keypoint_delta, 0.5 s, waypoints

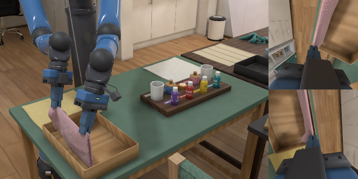R -282 548 954, -9 91 -41, -74 -34 -58, 5. L -157 550 795, -25 89 -39, 71 44 55, 5. Base. Camera 1458, 0 46 89, 100 1 0

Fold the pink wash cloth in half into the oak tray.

R501499500502502502495498497 L500499500503502501497498496
